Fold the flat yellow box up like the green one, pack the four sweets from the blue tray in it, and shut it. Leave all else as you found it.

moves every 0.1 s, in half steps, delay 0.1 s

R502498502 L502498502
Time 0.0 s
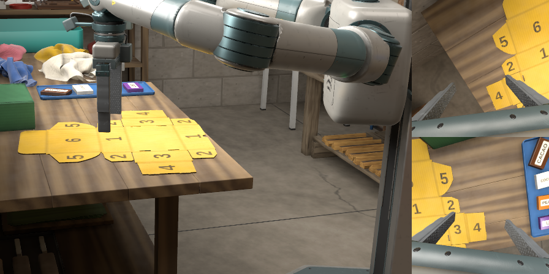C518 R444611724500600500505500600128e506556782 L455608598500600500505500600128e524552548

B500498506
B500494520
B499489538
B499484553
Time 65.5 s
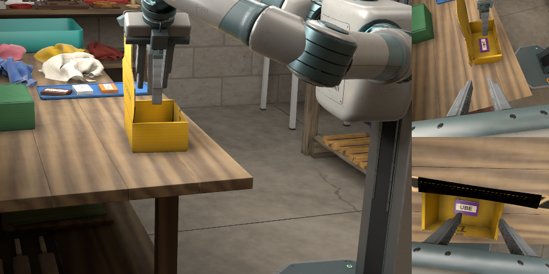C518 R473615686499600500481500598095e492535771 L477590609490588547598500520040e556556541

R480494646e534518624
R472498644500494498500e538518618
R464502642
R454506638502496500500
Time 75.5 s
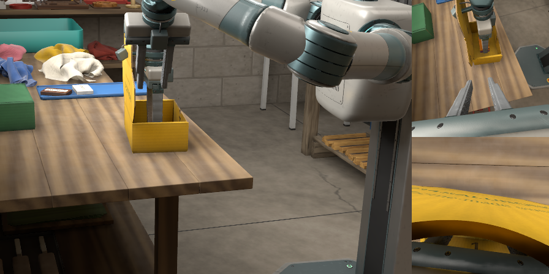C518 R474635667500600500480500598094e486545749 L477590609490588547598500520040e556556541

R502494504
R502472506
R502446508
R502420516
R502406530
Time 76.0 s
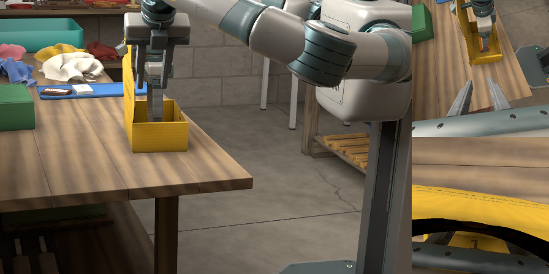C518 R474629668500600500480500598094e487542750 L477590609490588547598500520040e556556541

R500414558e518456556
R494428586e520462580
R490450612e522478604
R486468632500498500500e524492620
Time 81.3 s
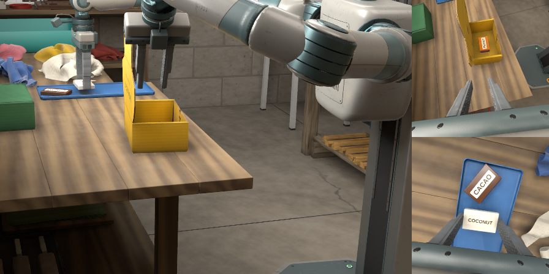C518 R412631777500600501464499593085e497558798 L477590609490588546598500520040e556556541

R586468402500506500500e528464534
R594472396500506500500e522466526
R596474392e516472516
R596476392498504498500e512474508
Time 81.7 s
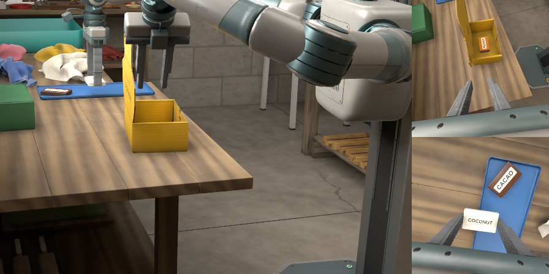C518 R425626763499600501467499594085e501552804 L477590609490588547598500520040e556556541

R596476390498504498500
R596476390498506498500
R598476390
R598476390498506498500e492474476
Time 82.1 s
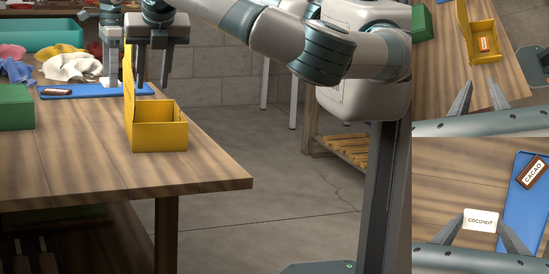C518 R439623746499600501469499595085e502548804 L477590609490588547598500520040e556556541

R596474390e488470466
R596474390500504498500e486468460
R596476390500504498500e482470452
R594476390500506498500e480468444
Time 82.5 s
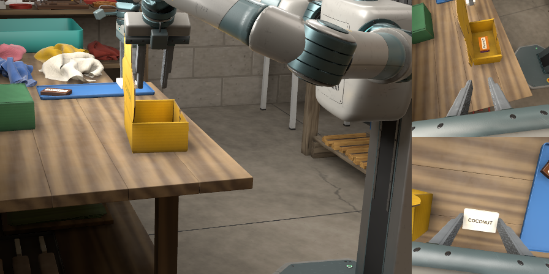C518 R454619729499600501471499596085e501543799 L477590609490588546598500520040e556556541

R584478386498506498500
R572482382498508500500
R556488374498508500500
R542492368500510500500e464478386
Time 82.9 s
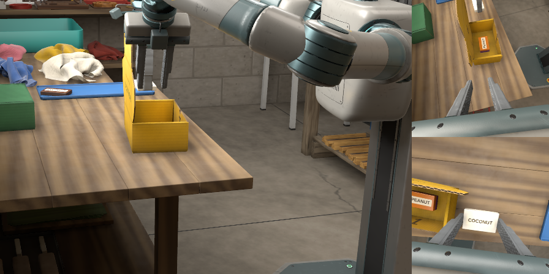C518 R467616711499600501475499597085e497538788 L477590609490588546598500520040e556556541

R530498362500510498500e464482374
R524502358
R522506358498506500500
R522508364
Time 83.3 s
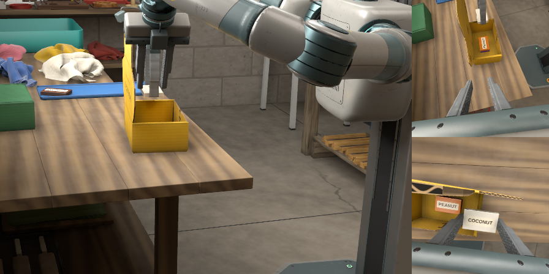C518 R471616689500600501480499598085e492535767 L477590609490588546598500520040e556556541

R520508378
R516508398e488506400
R512506432e494504430
hold
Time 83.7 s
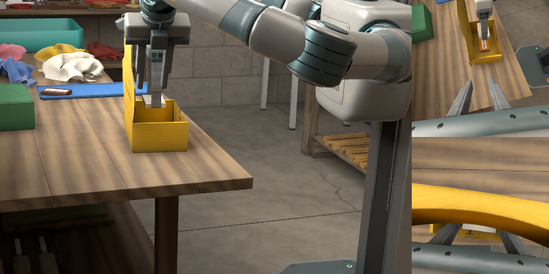C518 R474617670500600501481499598085e489536751 L477590608490588547598500520040e556556541

hold
hold
hold
hold
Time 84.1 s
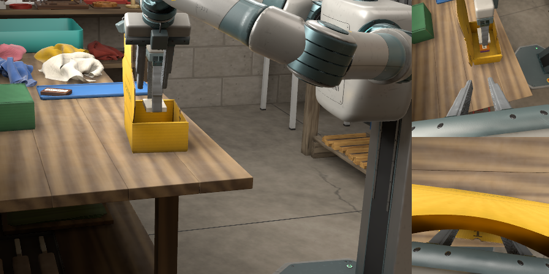C518 R474618667499600500481499598085e489536750 L477590609490588547598500520040e556556541

R498518502
R496538502
R494560502
R492566502
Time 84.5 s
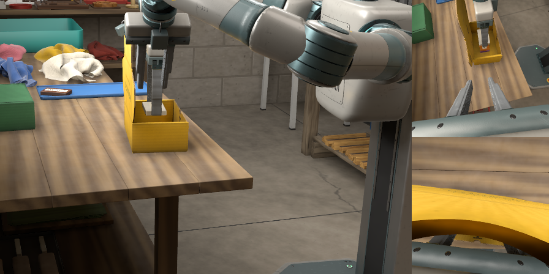C518 R474622667499600500481499598085e488539749 L477590609490588547598500520040e556556541

R494558502
R496544502
R500524502
hold
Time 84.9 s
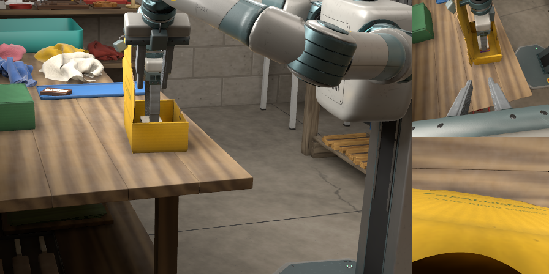C518 R473631667500600500481500598085e487544749 L477590609490588547598500520040e556556541

hold
hold
hold
R502498502500500498509
hold
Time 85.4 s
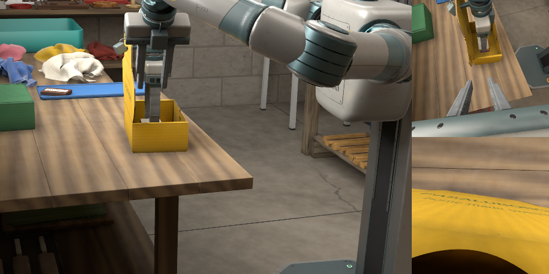C518 R473631667499600500481500598086e487544749 L477590609490588547598500520040e556556541

hold
hold
R504486504
R506462508e508474506
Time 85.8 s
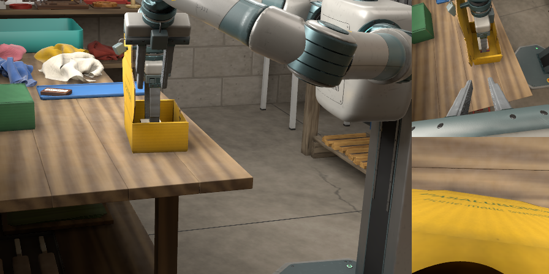C518 R473631667500600500481500598094e487544749 L477590609490588547598500520040e556556541

R508436518
R510418536
R506422562
R500436594
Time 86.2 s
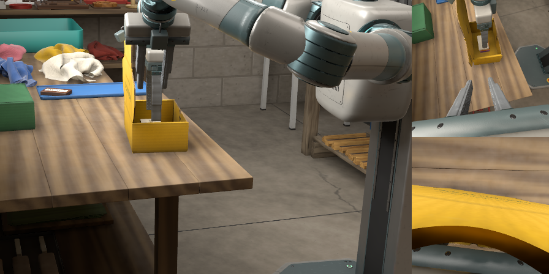C518 R474621671500600500481500598094e489537754 L477590608490588547598500520040e556556541

R492456618500502500500
R486470638500504500500e526490624
R482482646500510500500
R482488648500518500500
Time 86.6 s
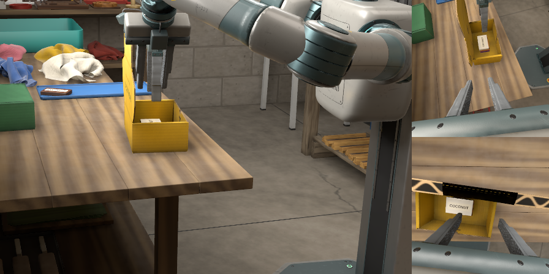C518 R472615691500600500483500599094e493535773 L477590609490588547598500520040e556556541

R480496642500522504494
R474498632500522512500
R466502618500520524487e546502602
R460502602500514536500
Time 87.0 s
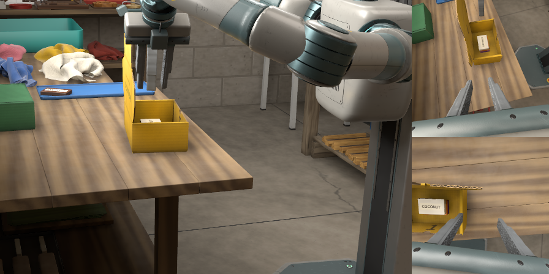C518 R468615712495600499494500600077e499536792 L477590609490588547598500520040e556556541

R454502590500510544490
R448502582500508546500
R438504580500508542497
R422506578500508532500
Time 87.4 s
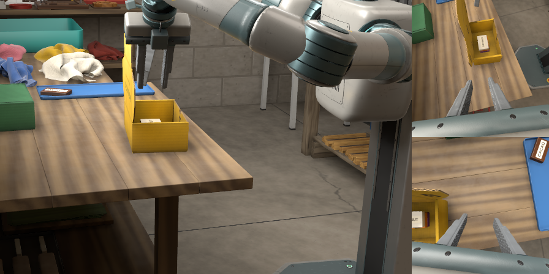C518 R460615725472596500500500600064e507538805 L477590609490588547598500520040e556556541

R406508580500508522500
R390510580500510512500e508526524
R382510582500510506500e500524512
R376510582500510502500e492520500
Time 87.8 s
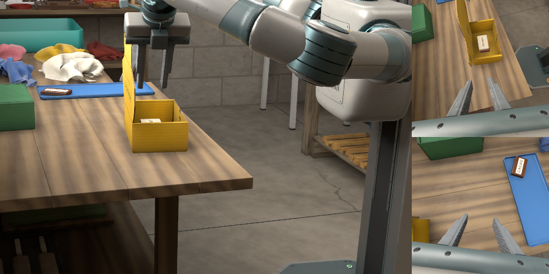C518 R444617738463593501504500600064e509542811 L477590609490588546598500520040e556556541

R376510582500510502500
R374512582500510502500
R374512582500512502500
R374512580502512502500
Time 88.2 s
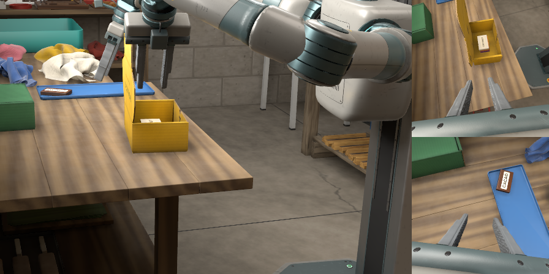C518 R424619751464593503510500600064e507546810 L477590609490588546598500520040e556556541

R374510580502512502500e464522456
R374510578502510502500e458524446
R384508574500510502500e458526444
R396506566500508502500e458528442
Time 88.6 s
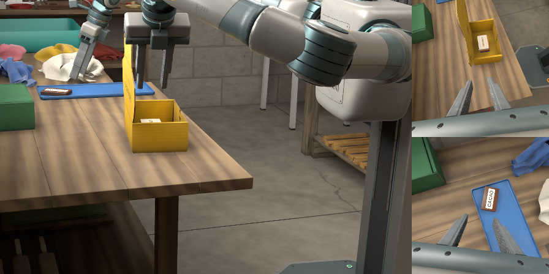C518 R404621763464593506516500599064e502549803 L477590609490588546598500520040e556556541

R422506548500506502500
R454502528
hold
hold
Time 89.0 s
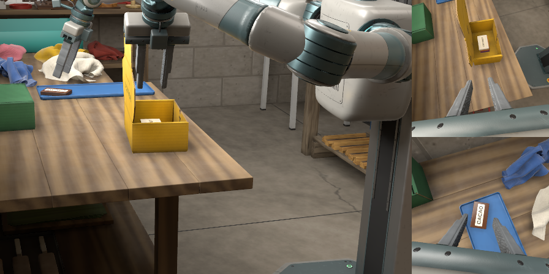C518 R394622770464593507518500598064e498552798 L476590609490588546598500520040e556556541

hold
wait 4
R502496498
R502496496
hold
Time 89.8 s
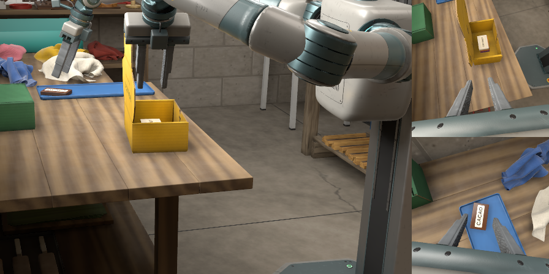C518 R394622769464593507518500598064e497552798 L477590609490588546598500520040e556556541

hold
R502498500
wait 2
R494520502
R484542504
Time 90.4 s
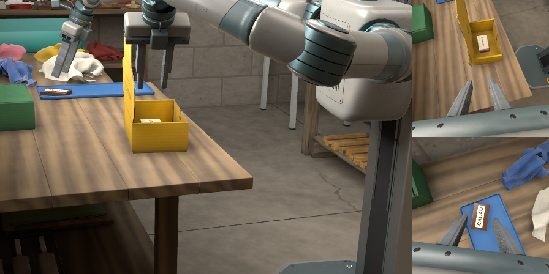C518 R394622769464593507518500598064e497552797 L477590609490588546598500520040e556556541

R476564506500500502500
R472572508
R478564508
R484546506
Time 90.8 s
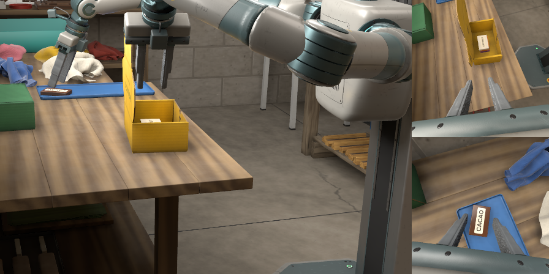C518 R390633770463593507518500598064e495559794 L476590609490588546598500520040e556556541

R492524504
R496510502
hold
hold
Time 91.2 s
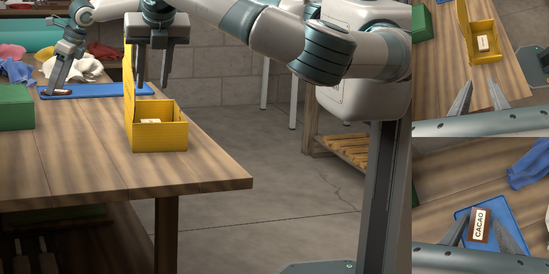C518 R388636770463593507518500598064e494561793 L477590609490588546598500520040e556556541

hold
R502498500500502500485
hold
hold
hold
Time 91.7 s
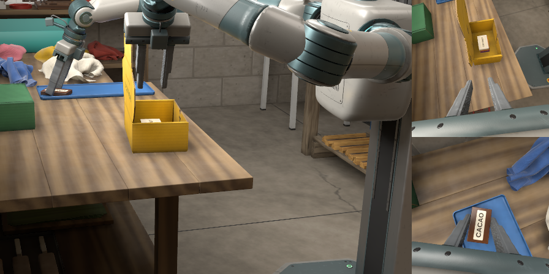C518 R388637770463593507519500598052e494562793 L477590609490588546598500520040e556556541

R504488500
R508472498
R520456490500498500500e508470506
R540446478500496500500
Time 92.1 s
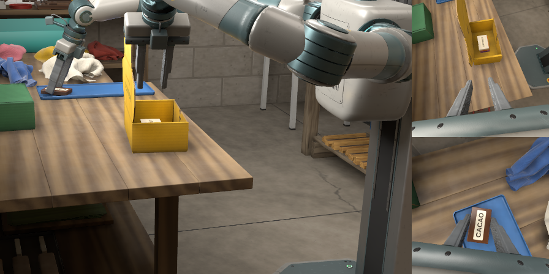C518 R389634770463593507519500598052e494560794 L476590609490588546598500520040e556556541

R568446460500494500500
R596454444500492500500
R616464434500492500500
R626470426500490500500
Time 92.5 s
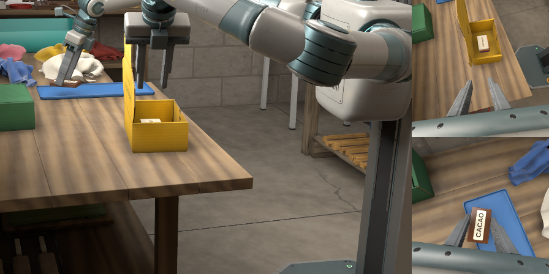C518 R401627763462592506515500599052e500552802 L477590609490588547598500520040e556556541

R632472424500490498500e536466542
R632474422500490498500e532464532
R634474424500490498500
R634474422500490498500
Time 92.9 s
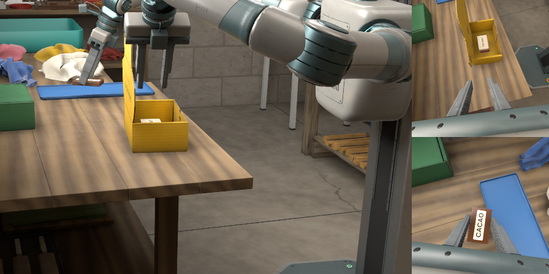C518 R421623751462592504510500599052e506547808 L477590609490588547598500520040e556556541

R634474424498490498500
R634474422498490498500
R632472422498490498500e508470496
R630474420500490498500
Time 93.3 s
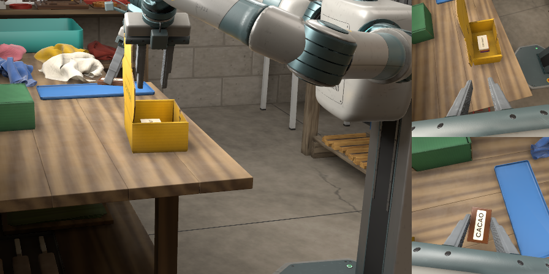C518 R441619739461592502505500600052e509543811 L477590609490588547598500520040e556556541

R622476412500490498500
R612480402500490498500
R596482388500488498500e466462428
R578486374500486498500e456462406
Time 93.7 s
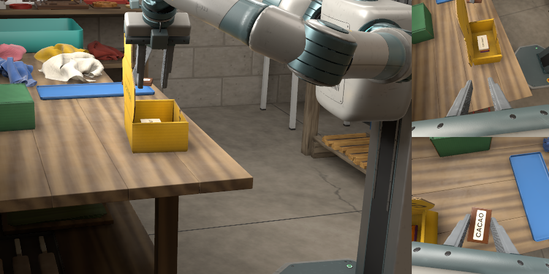C518 R459615724462592500499500600052e507537805 L477590609490588546598500520040e556556541

R560490362500484498500e448468388
R546494354500480498500e446476378
R536498350500478498500e448482372
R528502350498478500500e454486368
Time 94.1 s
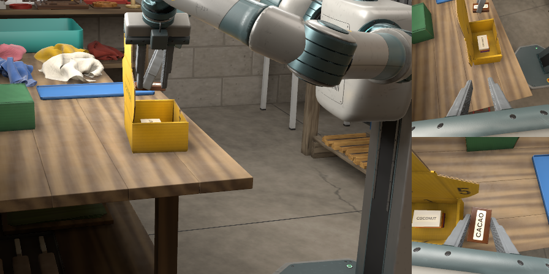C518 R467614702462593497490499599052e499532787 L477590609490588546598500520040e556556541

R526504350498482500500e460488364
R524506350498486500500
R522508360
R520510376
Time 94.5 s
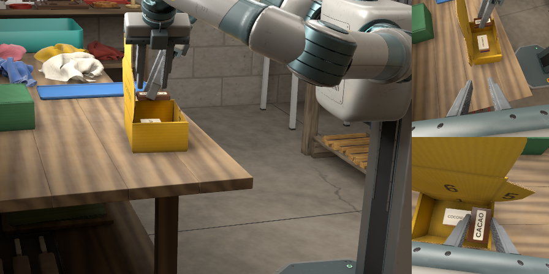C518 R470616679463593494482499598052e493530765 L477590609490588546598500520040e556556541

R516506408
R510504446
hold
hold
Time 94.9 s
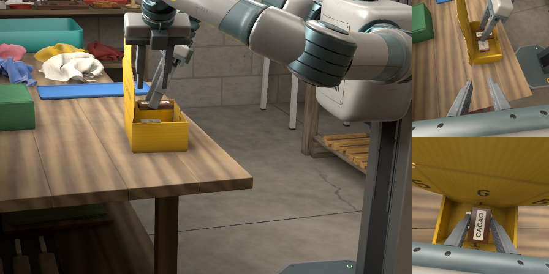C518 R472617667463593493481500598052e491531753 L477590608490588547598500520040e556556541

hold
hold
hold
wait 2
R502498506
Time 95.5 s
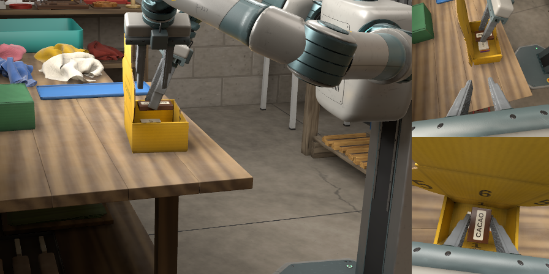C518 R472617667463593493481500598052e491531753 L477590609490588547598500520040e556556541

hold
hold
hold
hold
R496514500
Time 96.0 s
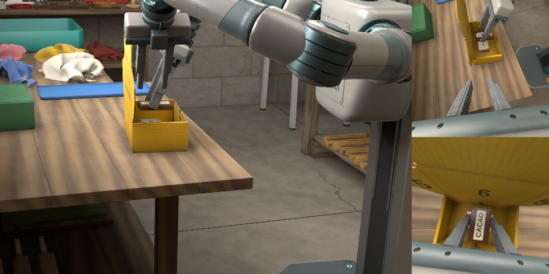C518 R472617667463593493481500598052e491531754 L477590609490588547598500520040e556556541

R492528498
R488544498e488528488
R488548498e488530488
R492544500e490526488
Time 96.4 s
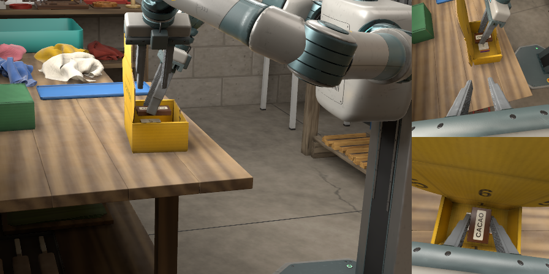C518 R470622666463593493481500598052e490535753 L477590609490588547598500520040e556556541

R496532500
R500518502
R500508502
hold
